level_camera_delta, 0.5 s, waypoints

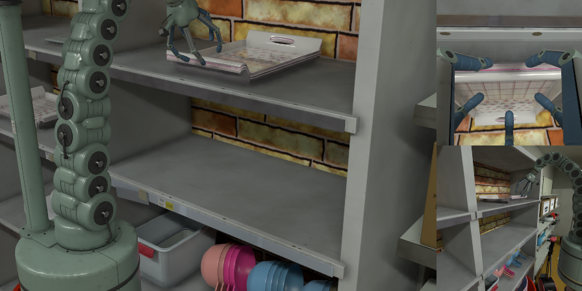R -51 347 1631, 33 80 50, -5 -51 86, 87, tips 0 -50 191, 48 -15 191, 29 40 192, -29 40 192, -47 -15 192. Camera 2009, 0 37 93, 100 1 0

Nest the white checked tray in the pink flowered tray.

R450511439498498504501t500500500i500500500m500500500r500500500l500500500
